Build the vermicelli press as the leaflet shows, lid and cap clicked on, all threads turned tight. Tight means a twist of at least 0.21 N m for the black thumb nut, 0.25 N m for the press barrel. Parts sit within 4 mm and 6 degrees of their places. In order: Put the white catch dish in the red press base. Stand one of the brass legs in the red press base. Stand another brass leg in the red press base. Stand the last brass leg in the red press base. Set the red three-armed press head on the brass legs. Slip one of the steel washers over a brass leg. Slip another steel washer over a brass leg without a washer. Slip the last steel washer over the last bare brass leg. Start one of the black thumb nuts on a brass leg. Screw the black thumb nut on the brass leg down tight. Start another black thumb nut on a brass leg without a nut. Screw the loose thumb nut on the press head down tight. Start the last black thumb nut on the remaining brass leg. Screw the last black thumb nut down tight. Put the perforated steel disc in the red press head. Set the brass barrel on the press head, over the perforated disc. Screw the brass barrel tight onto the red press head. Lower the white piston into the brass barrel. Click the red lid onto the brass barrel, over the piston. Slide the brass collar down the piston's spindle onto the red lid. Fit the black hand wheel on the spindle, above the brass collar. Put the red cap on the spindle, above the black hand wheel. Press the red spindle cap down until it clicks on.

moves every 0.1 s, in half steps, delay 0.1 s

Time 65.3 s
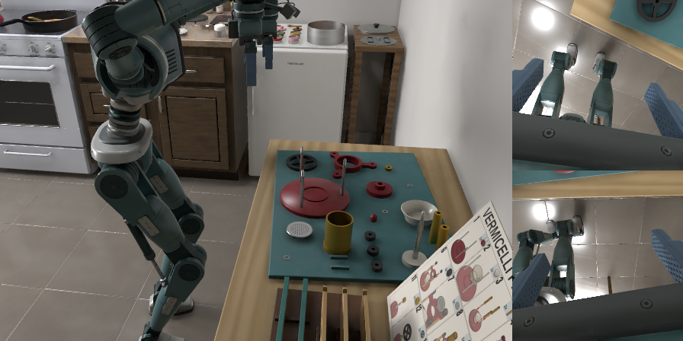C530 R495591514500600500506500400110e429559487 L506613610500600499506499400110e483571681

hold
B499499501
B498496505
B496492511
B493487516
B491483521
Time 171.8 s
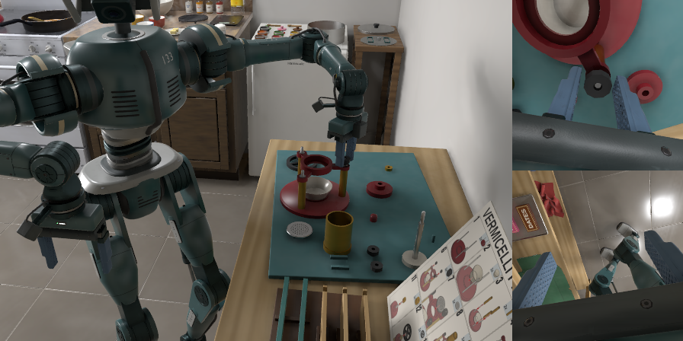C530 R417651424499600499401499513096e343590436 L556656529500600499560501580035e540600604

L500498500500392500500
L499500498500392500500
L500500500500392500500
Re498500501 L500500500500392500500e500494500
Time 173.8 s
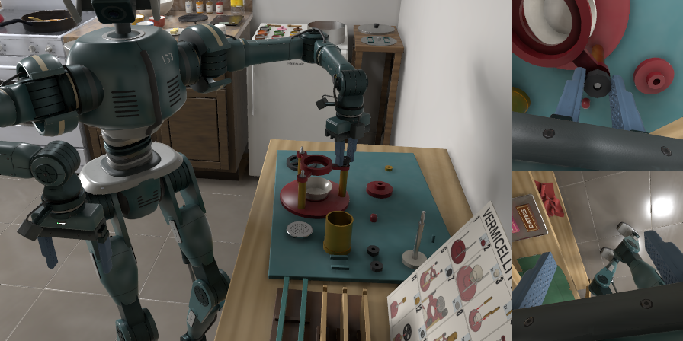C530 R417651424499600499401499513096e343590436 L556656530500600499589500546026e540600604

L499500498500608500500
L499500498500610500500
L499498498500610500500
L499498498498608501500
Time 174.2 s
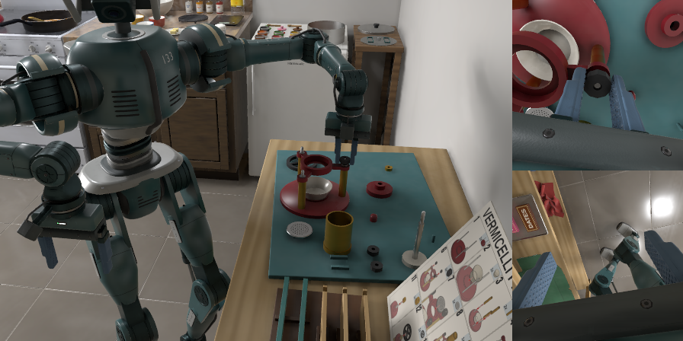C530 R417651424499600499401499513096e343590436 L556656530500600499594499467026e540600604

L497498499498610501500
Re498500501 L497498499500610500500e500494500
L497498499500608500500
L497498499500608500500
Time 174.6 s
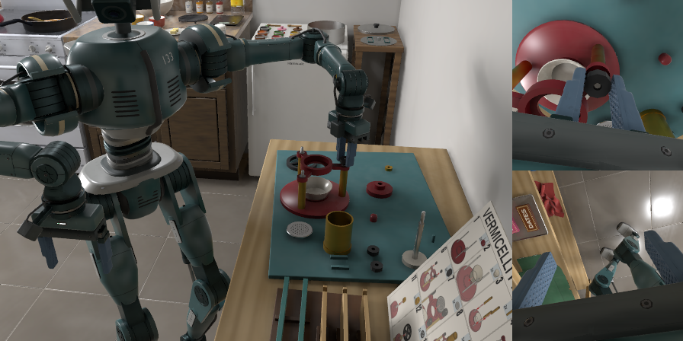C530 R417651424499600499401499513096e343590436 L556656529500600499541499409026e540600604

L497498499500608500500
L497498499500608500500
L497498499500610500500
L497498499500608500500
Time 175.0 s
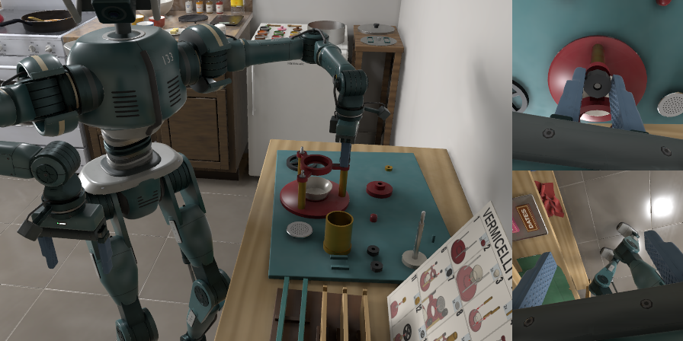C530 R417651424499600499401499513096e343590436 L556656529501600499462500408026e540600604

Re498500501 L497498499500608500500e500494500
L498498501500600500510
L498498501500564500508
L498498501500522500500
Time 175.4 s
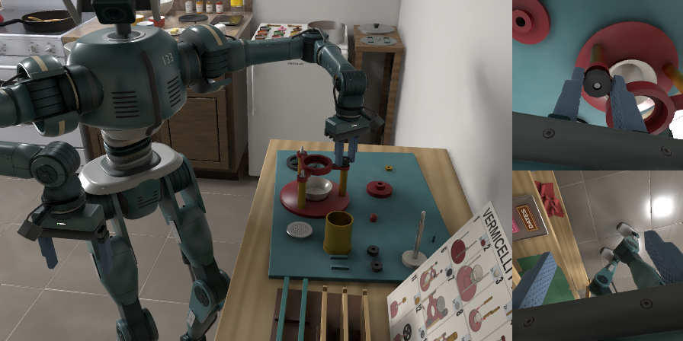C530 R417651424499600499401499513096e343590437 L556656529501600499409500458033e540599604

L500500500500504500500
hold
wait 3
L500500500500456500500
L500500500500412500500
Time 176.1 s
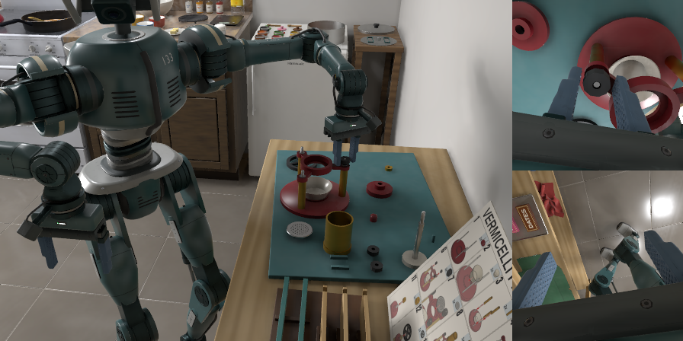C530 R417651424499600499401499513096e343590437 L556656529501600499407500462034e540599604

L500500500500394500500
L500500500500394500500
L500500500500394500500
L500500500498394501500e501496502
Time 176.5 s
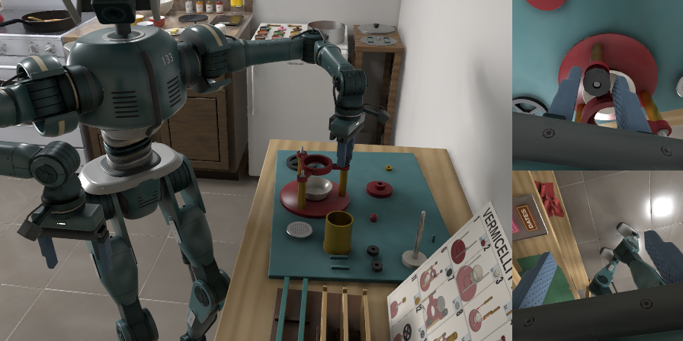C530 R417651424499600499401499513096e343590437 L556656529501600499455500411034e540600604

L500500500498394501500
L500500500500394500500
L500502500500394500500
L500500500500394500500
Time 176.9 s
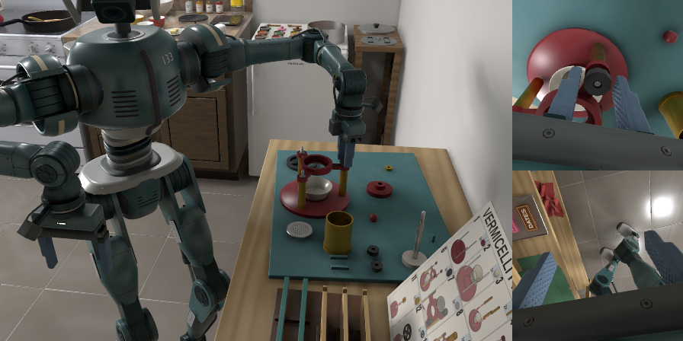C530 R417651424499600499401499513096e343590436 L556656529500600499532499405034e540600604

L500500500500394500500
L500500500500394500500e502496499
L500500500500394500500
L500500500500394500500
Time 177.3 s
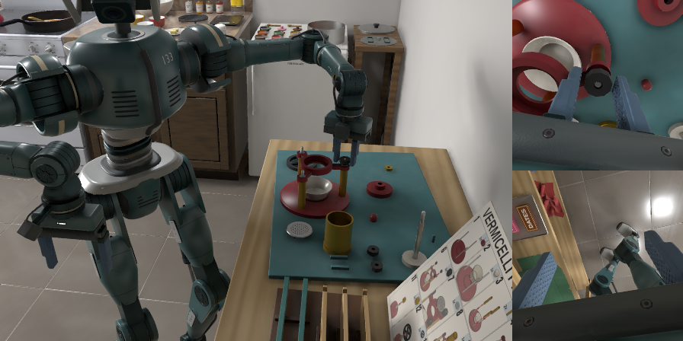C530 R417651424499600499401499513096e343590436 L556656529501600499590499457034e540600604

L500500500500394500500
L500500500500394500500
L500500500500394500500
Re498500501 L500500500500394500500e500494500
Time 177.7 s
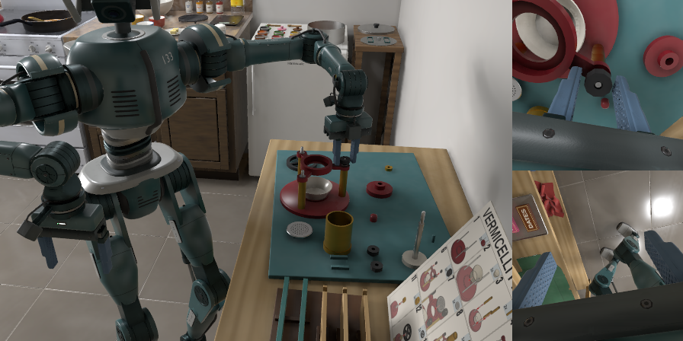C530 R417651424499600499401499513096e343590436 L556656529500600499594500534034e540600604

L500500500500394500500
L500498500500402500481
L498500501500440500500
L500500500500484500500
